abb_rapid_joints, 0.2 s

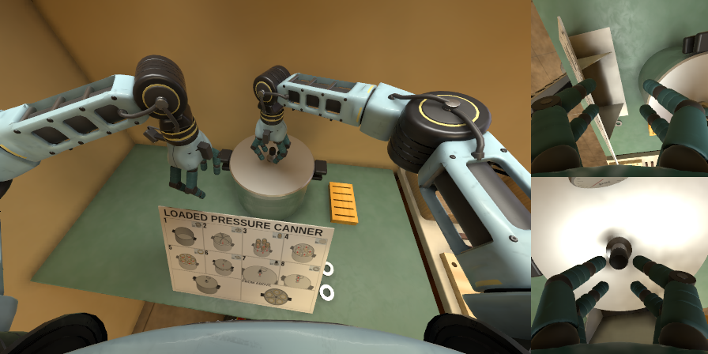R joints 94 7 -101 61 -81 83 -18, 552 -15 240, 0 0 -100, -32 -95 0, 30, tips 19 -23 131, 19 23 131, -19 22 131, -19 -22 131. L joints 89 49 -78 120 -85 100 52, 396 150 317, 0 0 -100, 94 -34 0, 54, tips 18 35 131, 19 -35 131, -19 -35 131, -19 35 131. Torso joints 752. Base. Head 0 53. Camera 129 1 683, 60 0 -80, 0 -100 0
T_ROB_R: MoveAbsJ [94.4,7.0,-101.2,61.4,-81.3,82.5,-17.9], vmax, fine, tool0;
T_ROB_R: g_MoveTo 30.5;
T_ROB_R: Set_thumb [18.5,-23.2,130.9];
T_ROB_R: Set_index [18.6,23.5,131.2];
T_ROB_R: Set_middle [-18.6,22.2,130.8];
T_ROB_R: Set_ring [-18.6,-22.2,130.9];
T_ROB_L: MoveAbsJ [89.0,48.7,-77.7,120.0,-84.8,100.2,51.7], vmax, fine, tool0;
T_ROB_L: g_MoveTo 54.5;
T_ROB_L: Set_thumb [18.3,35.4,130.9];
T_ROB_L: Set_index [18.6,-35.3,130.7];
T_ROB_L: Set_middle [-18.6,-35.1,131.0];
T_ROB_L: Set_ring [-18.6,35.1,130.8];
Set_torso [751.8];
Set_base [0.0,0.0,0.0];
Set_head [0.0,53.0];

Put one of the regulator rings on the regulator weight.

T_ROB_R: MoveAbsJ [97.9,11.1,-100.3,70.3,-80.0,84.3,-4.3], vmax, fine, tool0;
T_ROB_R: g_MoveTo 32.8;
T_ROB_R: Set_thumb [18.5,-26.2,130.9];
T_ROB_R: Set_index [18.6,26.4,131.2];
T_ROB_R: Set_middle [-18.6,26.1,130.8];
T_ROB_R: Set_ring [-18.6,-26.1,130.8];
T_ROB_L: MoveAbsJ [89.0,48.7,-77.7,120.1,-84.8,100.2,51.8], vmax, fine, tool0;
T_ROB_L: g_MoveTo 54.8;
T_ROB_L: Set_thumb [18.3,35.5,130.9];
T_ROB_L: Set_index [18.6,-35.5,130.8];
T_ROB_L: Set_middle [-18.6,-35.3,131.0];
T_ROB_L: Set_ring [-18.6,35.4,130.9];
Set_head [-0.1,53.0];
